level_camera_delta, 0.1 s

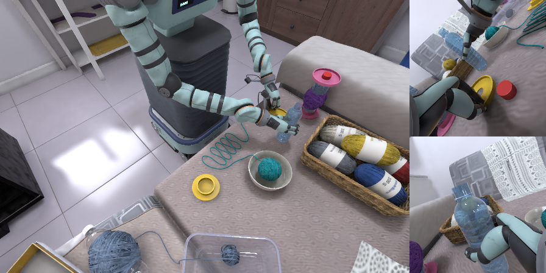R 312 591 480, 81 43 40, 45 0 -89, 26, tips 13 19 104, 17 56 104, 4 60 105. L 277 663 631, 10 98 -19, -44 22 87, 0, tips 13 -33 104, 16 -42 105, 4 -44 105. Camera 677, -3 81 59, 100 4 0

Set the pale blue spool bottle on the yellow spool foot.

R501500500500500500485t501515497i500490497m500493498 L501485501500500500501t503481492i501512495m500507497
